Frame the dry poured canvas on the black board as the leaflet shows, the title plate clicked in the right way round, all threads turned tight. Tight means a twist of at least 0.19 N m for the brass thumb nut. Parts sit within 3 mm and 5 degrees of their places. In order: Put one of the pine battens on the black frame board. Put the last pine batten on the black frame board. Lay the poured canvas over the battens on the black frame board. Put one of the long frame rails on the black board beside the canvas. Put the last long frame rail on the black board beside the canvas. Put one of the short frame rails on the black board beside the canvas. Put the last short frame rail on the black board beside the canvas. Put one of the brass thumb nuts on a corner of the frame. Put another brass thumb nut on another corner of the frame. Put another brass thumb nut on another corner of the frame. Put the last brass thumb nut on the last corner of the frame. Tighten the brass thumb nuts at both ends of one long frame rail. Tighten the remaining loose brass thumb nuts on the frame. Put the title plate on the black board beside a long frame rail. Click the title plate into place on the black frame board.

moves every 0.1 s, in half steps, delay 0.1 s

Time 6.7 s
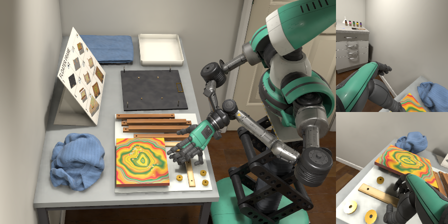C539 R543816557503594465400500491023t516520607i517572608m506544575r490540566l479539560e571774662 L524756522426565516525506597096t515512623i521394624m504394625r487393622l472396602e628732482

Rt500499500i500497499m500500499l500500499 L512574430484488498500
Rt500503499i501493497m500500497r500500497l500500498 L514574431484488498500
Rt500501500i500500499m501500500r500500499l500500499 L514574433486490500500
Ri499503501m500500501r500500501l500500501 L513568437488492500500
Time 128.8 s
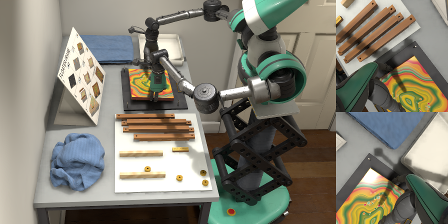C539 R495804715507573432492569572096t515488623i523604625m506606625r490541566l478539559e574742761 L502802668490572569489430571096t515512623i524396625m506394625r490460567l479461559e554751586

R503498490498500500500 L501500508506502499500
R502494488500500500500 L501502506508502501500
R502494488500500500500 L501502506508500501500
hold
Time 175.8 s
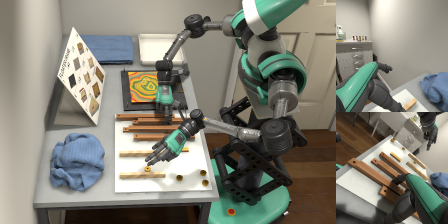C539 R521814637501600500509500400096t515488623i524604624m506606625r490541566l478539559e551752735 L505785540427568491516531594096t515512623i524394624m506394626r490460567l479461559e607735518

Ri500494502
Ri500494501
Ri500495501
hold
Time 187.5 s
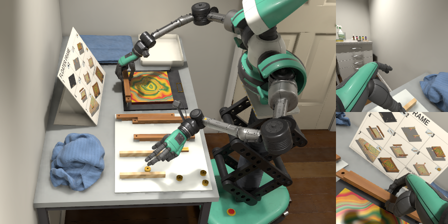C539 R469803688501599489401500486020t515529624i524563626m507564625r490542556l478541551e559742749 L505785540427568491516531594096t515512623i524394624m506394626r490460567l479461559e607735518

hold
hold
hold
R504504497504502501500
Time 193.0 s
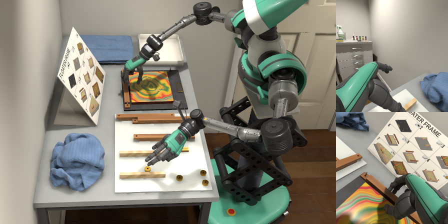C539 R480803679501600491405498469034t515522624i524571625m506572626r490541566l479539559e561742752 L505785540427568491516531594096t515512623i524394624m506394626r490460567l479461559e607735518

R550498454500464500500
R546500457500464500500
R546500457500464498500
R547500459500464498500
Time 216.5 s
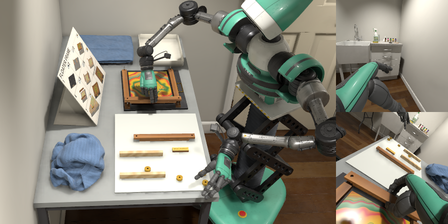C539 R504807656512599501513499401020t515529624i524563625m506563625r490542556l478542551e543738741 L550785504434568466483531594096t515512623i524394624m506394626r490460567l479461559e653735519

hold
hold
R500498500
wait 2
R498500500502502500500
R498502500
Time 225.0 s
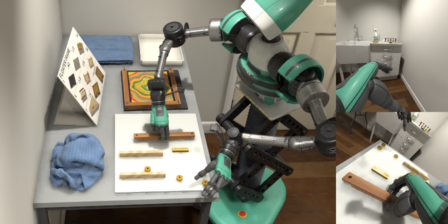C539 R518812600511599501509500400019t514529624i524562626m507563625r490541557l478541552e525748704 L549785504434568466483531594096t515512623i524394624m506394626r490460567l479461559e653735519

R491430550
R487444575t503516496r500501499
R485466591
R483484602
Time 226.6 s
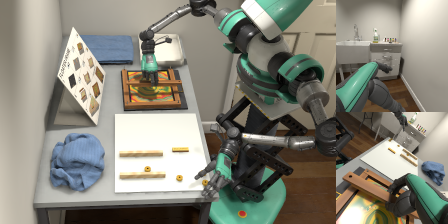C539 R504798679511599501511500401019t515529624i525562626m507563625r490542556l478542551e555730751 L550785504434568466483531594096t515512623i524394624m506394626r490460567l479461559e653735519

R483500602
R483500602
R482500600e518498510
R482500600e511504508
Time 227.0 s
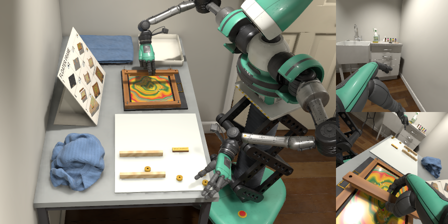C539 R500798701511599501511500401019t515529624i525562626m507563625r490542556l478542551e561727755 L550785504434568466483531594096t515512623i524394624m506394626r490460567l479461559e653735519

R482502600500498500500
R484508595
R488522583
R491528560
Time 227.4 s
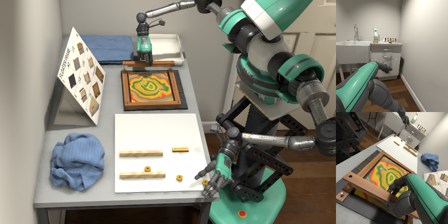C539 R496799722511599501512499401019t515529624i525562626m507563625r490542556l478542551e562728756 L550785504434568466483531594096t515512623i524394624m506394626r490460567l479461559e653735519

R495538533
R496532513
R499514504
hold
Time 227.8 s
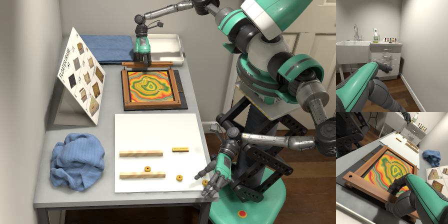C539 R494806729511599501512500401019t515529624i525562626m507563625r490542556l478542551e559729754 L549785504434568466483531594096t515512623i524394624m506394626r490460567l479461559e653735519

R502498500
hold
R500502498502500500500
R499508494502504498500
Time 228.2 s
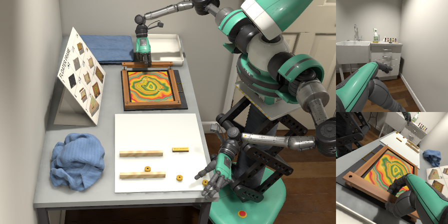C539 R494806729511599501512500401019t515529624i525562626m507563625r490542556l478542551e559729754 L550785504434568466483531594096t515512623i524394624m506394626r490460567l479461559e653735519

R501510494502504498500
hold
hold
hold
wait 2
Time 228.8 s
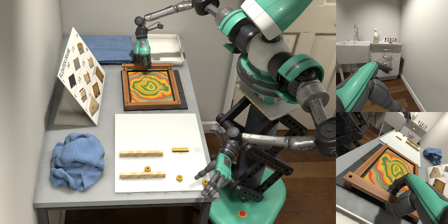C539 R495808728512599502511501401019t515529624i525562626m507563625r490542556l478542551e559730754 L550785504434568466483531594096t515512623i524394624m506394626r490460567l479461559e653735519

R500498500500502500500
R498500500498502498500
R500502500
R500504500500500500500
R500504500
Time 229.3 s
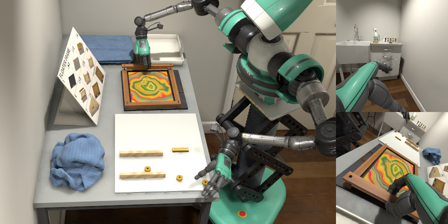C539 R494808728513599501510500400019t515529624i525562626m507563625r490542556l478542551e559730754 L550785504434568466483531594096t515512623i524394624m506394626r490460567l479461559e653735519

R500504500t503516496i498490497m499495499r500501500
R500506500504500501500
R500508500506500501500
R500508502
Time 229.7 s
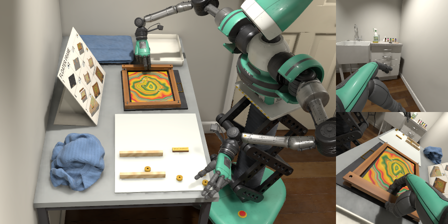C539 R494810728512599503510501400019t515529625i524563626m506564625r490543556l478542551e558730754 L550785504434568466483531594096t515512623i524394624m506394626r490460567l479461559e653735519

R500508500502500500500
R500506500
R500506500
hold
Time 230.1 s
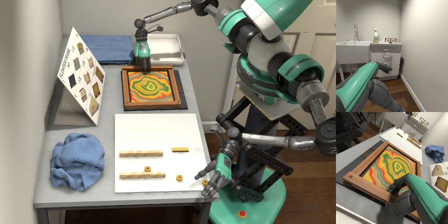C539 R494812728512599505510504401019t515529625i524563626m506564626r490543556l478542551e558730753 L550785504434568466483531594096t515512623i524394624m506394626r490460567l479461559e653735519

hold
hold
R502498500498500500500
R502496502496500499500
R500496502494500499500
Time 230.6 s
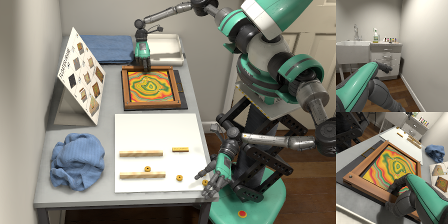C539 R494812728512599504510503401019t515529625i524563626m506564626r490543556l478542551e558730753 L550785504434568466483531594096t515512623i524394624m506394626r490460567l479461559e653735519

R500496500
R502496500500502500500
R504498501504502499500
R502498502504500499500
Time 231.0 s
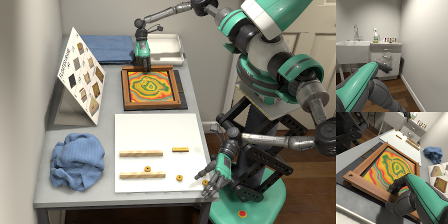C539 R495811728513599502509500400019t515529625i524563626m506564626r490543556l478542551e558730754 L549785504434568466483531594096t515512623i524394624m506394626r490460567l479461559e653735519

hold
hold
R502500502
R503502504
R501506506502500500500m500493498
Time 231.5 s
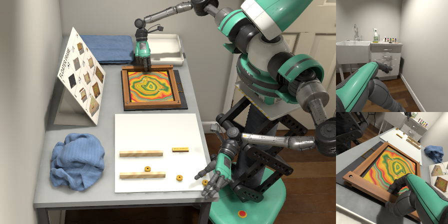C539 R495811728513599503509502400019t515529625i524563626m506564626r490543556l478542551e558730754 L550785504434568466483531594096t515512623i524394624m506394626r490460567l479461559e653735519

R501508506
R500498500500500500500
hold
hold
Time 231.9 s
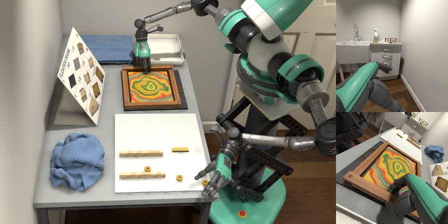C539 R495812728513599503509502400019t515530625i524563626m506564626r490543556l478542551e558730753 L550785504434568466483531594096t515512623i524394624m506394626r490460567l479461559e653735519

hold
hold
hold
R500496502496500501500
R500494502494500503500
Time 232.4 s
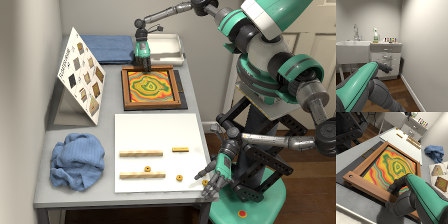C539 R495812728513599503509502400019t515530625i524563626m506564626r490543556l478542551e558730753 L550785504434568466483531594096t515512623i524394624m506394626r490460567l479461559e653735519

R498496502498500502500
R498498500504500501500
hold
R498498502502500502500
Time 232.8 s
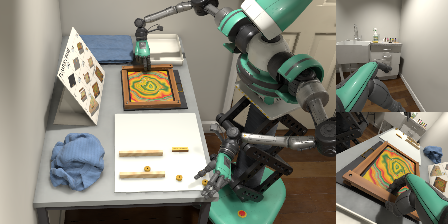C539 R494811728511599503510502400019t515530625i524563626m506564626r490543556l478542551e558730754 L550785504434568466483531594096t515512623i524394624m506394626r490460567l479461559e653735519

hold
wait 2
R499502504
R497506507502502502500t503514495m500492496
R497508507
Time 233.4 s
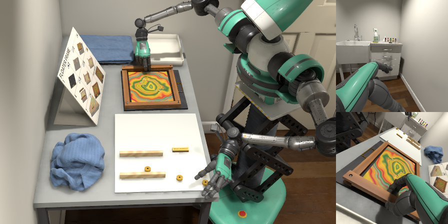C539 R494811728511599503510502400019t515530625i524563626m506564626r490543556l478542551e558730754 L550785504434568466483531594096t515512623i524394624m506394626r490460567l479461559e653735519

R500498500500500500500
Rt502513496i497488496
hold
R500498502500500500500
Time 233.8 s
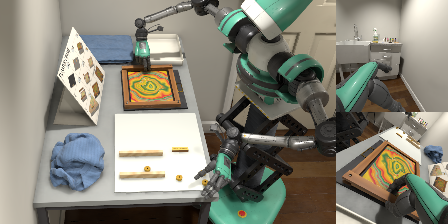C539 R494811728511599504509503400019t516529624i524563626m507564625r490543556l478542551e559730754 L550785504434568466483531594096t515512623i524394624m506394626r490460567l479461559e653735519

hold
hold
R498500502t502510498i499492498m500495498
Rt500503499i500498499m500498499
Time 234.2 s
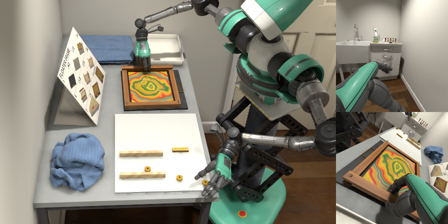C539 R494811728511599503510502400019t515529624i523563626m507564625r490543556l478542551e558730754 L550785504434568466483531594096t515512623i524394624m506394626r490460567l479461559e653735519

Rt500499500i500501500m500501500
Rt500499500i500501500m500501500
Rt500498500i499501500m500502500
Rt500497500i499502500m500502500
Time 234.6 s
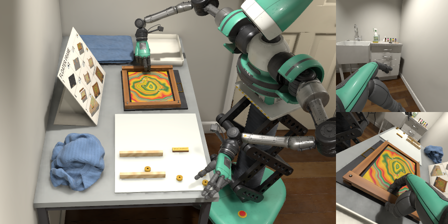C539 R494811729511599503509502400023t515528624i524565626m507566626r490543556l478542551e558730754 L550785504434568466483531594096t515512623i524394624m506394626r490460567l479461559e653735519

Rt500494500i499508499m500506499r500499502l500499501
Rt500496500i500507499r500497503l501498503
Ri501504499m499503500r500497504l501497504
Ri501500500r500499506l501499505
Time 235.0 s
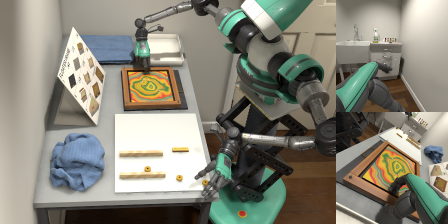C539 R494811729511599504509502400034t515523624i523572625m507572625r490541559l478540553e558730754 L550785504434568466483531594096t515512623i524394624m506394626r490460567l479461559e653735519

hold
Rr500499503l500500503
Rr500500502
Rr500500502l500500502
R500498500
hold
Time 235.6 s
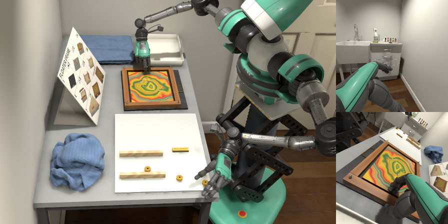C539 R494811729511599503509502400034t515523624i524572625m506572625r490540565l479539559e558730754 L550785504434568466483531594096t515512623i524394624m506394626r490460567l479461559e653735519

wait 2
Lm500502500
Li497500500m499519498
Li494500500m498548484
Li493500499m499556459
Li495500499m501538454
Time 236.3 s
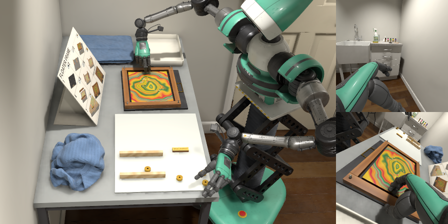C539 R494811729511599503509502400034t515523624i524572625m506572625r490540566l479539560e558730754 L550785504434568466483531594091t515512623i521394624m505418622r490460567l479461559e653735519

Lm501514468
Lm501503488
Lm500501496
hold
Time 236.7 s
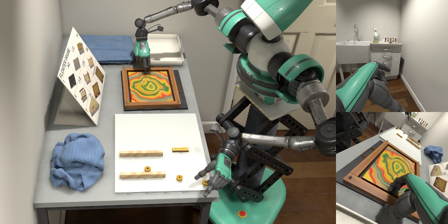C539 R494811729511599503509502400034t515523624i524572625m506572625r490540566l479539560e558730754 L550785504434568466483531594072t515512623i516395623m506456576r490460567l479461559e653735519

Lm500500499
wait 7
R497476490500502500500 L491508522504506489500t500496501i499511502
R493454481500508500500 L480518543511514478500t500491501i499517502
R488456473500520500500 L475522550512518474500t500489501i500517501
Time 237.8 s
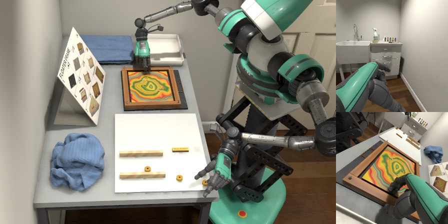C539 R494809728511599503509502400034t515523624i524572625m506572625r490540566l479539560e559730754 L549786506436570468486530594069t515511623i515397624m506456575r490460567l479461559e652735519

R485470468498530500500 L477522550512518474500t500487500i500513500
R485478466498534500500 L479520548512518472500t500488500i500513500
R485482466500536500500 L478518546512518470500t500488500i500513500
R485484468500536500500 L478518546510518470500t500487500i500505500e460488500
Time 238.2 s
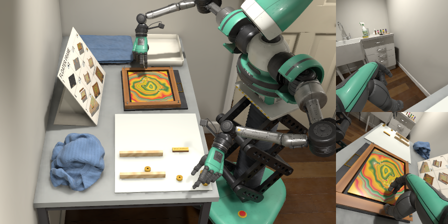C539 R491802721511599501489502401034t515523624i524572625m506572625r490540566l479539560e562727756 L544792517448584483504522598044t515496624i515418625m506456575r490460567l479461559e646735518

R485486470500534500500 L478520544508518471500t500489500i500505500e454490503
R485488470498534500500 L478520544506518469500t500501500i500501500
R487488469498536500500 L478522546506518469500t500492499i501513498m500500498r500499498l500500499
R487490469498536498500 L476524546504518469500t500499500i500501500m500500499r500500499l500500501
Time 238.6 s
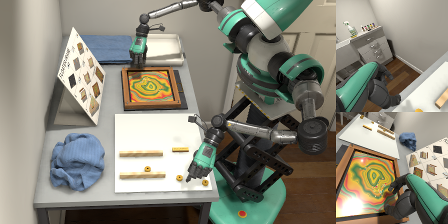C539 R488799714511599498463502407034t515523624i524572625m506572625r490540566l479539560e565726757 L540796527468594494521513597028t515484624i515426625m506457575r490460567l479461559e636734519

R487490469498534498500 L476528546502518469500t500495500l500500501
R488490471498534498500 L476534546502518469500t500493499i500504499l501500500
R488490471496536499500 L478538546500518472500t501479496i502520495m500500498r500500497l500500498e436504521
R488490471496536501500 L485542535499512480500t500498500i500501500m500500501r500499500l500500499e450508519
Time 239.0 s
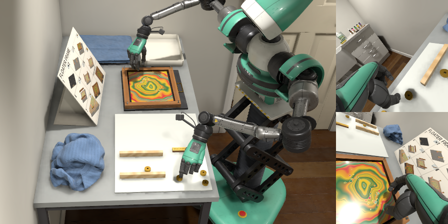C539 R485797708512599494443502418034t515523624i524572625m506572625r490540566l479539560e567724758 L536802536487599499534505594023t515481624i515428625m506457573r490460566l479461560e623735522

R488492471496534501500 L491542520499506490500t500506501i499491502r500500501l500500501e470514515
R490490471496534499500 L497526508t499511502
R490490471496534499500 L500508502
R488490473494534499500
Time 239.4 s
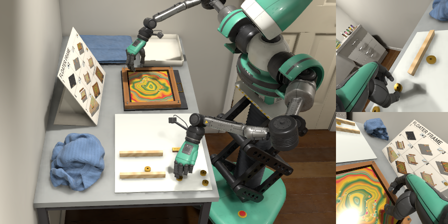C539 R482795701510599488421500438034t515523624i524572625m506572625r490540566l479539560e567722758 L534811542500600499542501591020t515478624i515429625m506457574r490460566l479461560e615737525

R488492475492536499500 Li500499500
R490492473492536499500
R490492473490534501500
R490492473490534501500
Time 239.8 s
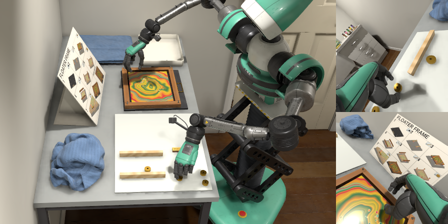C539 R480793695507598481408498461034t515523624i524572625m506572625r490540566l479539560e567721757 L534811542500600499542501591022t515480624i515427625m506457574r490460566l479461560e615737525

R490490473488534502500
R490490473488534504500
R492492473488532504500
R492492473487532506500
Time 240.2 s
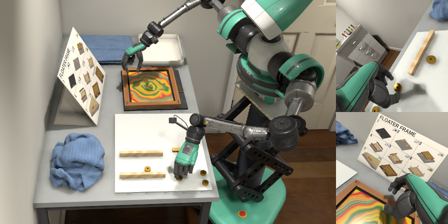C539 R477791689500596473402495482034t515523624i524572625m506572625r490540566l479539560e566722757 L534811542500600499542501591023t515480624i515427625m506457574r490460566l479461560e615737525

R490492473487534508500
R490492473487532508500
R492492471485532508500
R492494473485532510500
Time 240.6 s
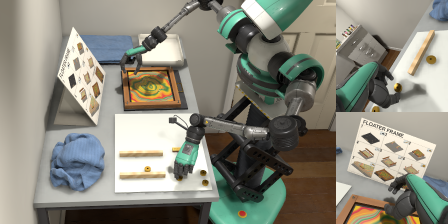C539 R475789682486593465401489510034t515523624i524572625m506572625r490540566l479539560e563724756 L534811542500600499542501591023t515480624i515427625m506457574r490460566l479461560e615737525

R492492471486530512500
R492492471486530514500
R492492471486528516500
R493494469486528516500 L500500500
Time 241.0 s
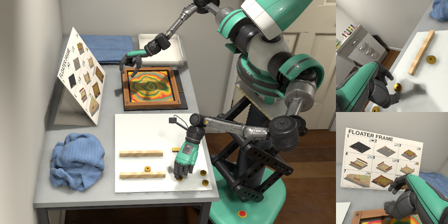C539 R472788677472587460406484531034t515523624i524572625m506572625r490540566l479539560e558728754 L534811542500600499542501591023t515480624i515427625m506457574r490460566l479461560e615737525

R493494469488528518500
R491494469489526520500
R491494469489526520500
R491494467489526522500
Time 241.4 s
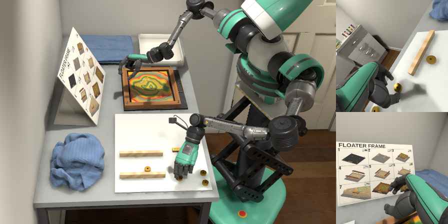C539 R470786670452578460418476552034t515523624i524572625m506572625r490540566l479539560e551734749 L534811542500600499542501591023t515480624i515427625m506457574r490460566l479461560e615737525

R493494467491524522500e457534458
R495496479496514513500
hold
hold
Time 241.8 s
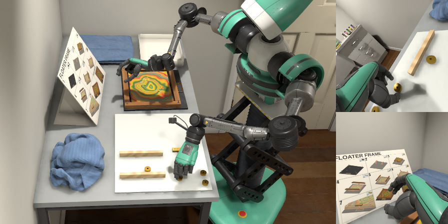C539 R468784663435567464432470567034t515523624i524572625m506572625r490540566l479539560e543741741 L534811542500600499542501591023t515480624i515427625m506457574r490460566l479461560e615737525

R502500502500500500500
hold
hold
L502504498502500500500
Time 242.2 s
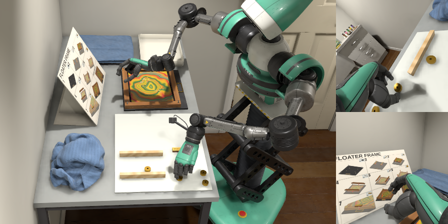C539 R468784663434567465433469568034t515523624i524572625m506572625r490540566l479539560e543741741 L534811542500600499542501591023t515480624i515427625m506457574r490460566l479461560e615737525

L502510500
L502516500
L500520500
L500520500
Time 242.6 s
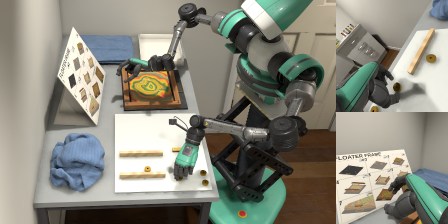C539 R468784663434567465433469568034t515523624i524572625m506572625r490540566l479539560e543741741 L534813542500600500542500591023t515480624i515427625m506457574r490460566l479461560e615738525

L500518500
L500512500
hold
hold
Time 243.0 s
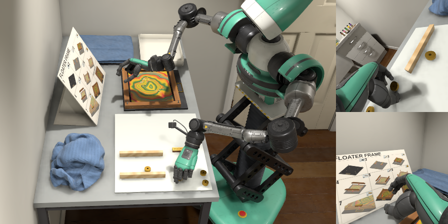C539 R468784663434567465433469568034t515523624i524572625m506572625r490540566l479539560e543741741 L534817542500600500542500591023t515480624i515427625m506457574r490460566l479461560e615740526

hold
Lt500495500i500505500
hold
Lt500495500i500505500
Lt500496500i500505500
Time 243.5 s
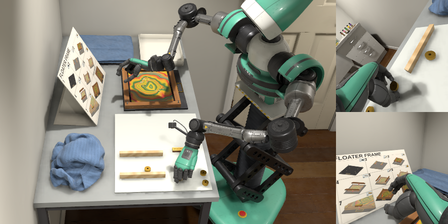C539 R468784663434567465433469568034t515523624i524572625m506572625r490540566l479539560e543741741 L534817542500600500542500591016t515475624i515431625m506457574r490460566l479461560e615740526

Lt500496500i500505500
Lt500496500i500505500
Lt500496500i500503500
Lt500498499i500504499
Lt501494498i501508498m500500498r500500498l500500498
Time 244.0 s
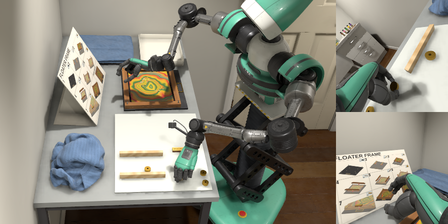C539 R468784663434567465433469568034t515523624i524572625m506572625r490540566l479539560e543741741 L534817542500600500542500591011t515472625i515435626m506457574r490460566l479461560e615740526

R500498500 Lt501489497i502512496m500500497r500500497l501500497
Lm500500497r500500497
Lt501488497i501511497m500500497r500500497l501499497
Lm500500497r500500497
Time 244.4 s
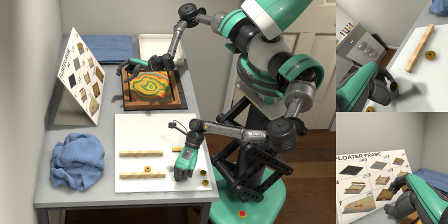C539 R467784663434567465433469568034t515523624i524572625m506572625r490540566l479539560e543741741 L534817542500600500542500591010t515472624i516437625m506457572r490460564l479461558e615740526

Lm500500497r500500497l500500498
Lm500500497r500500497l500500498
hold
Lm500500497r500499497l500499498
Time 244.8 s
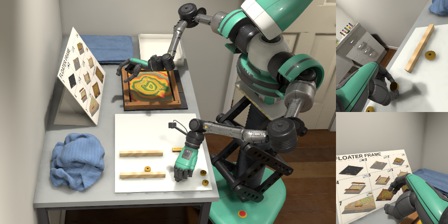C539 R467784663434567465433469568034t515523624i524572625m506572625r490540566l479539560e543741741 L534817542500600500542500591010t515471624i515437625m506456568r490460560l479460555e615740526

L500484502
L501456506m500500497l500499498
L502442526500506500500e499472496
L500444559500516500500m500499498r499499499l500499499
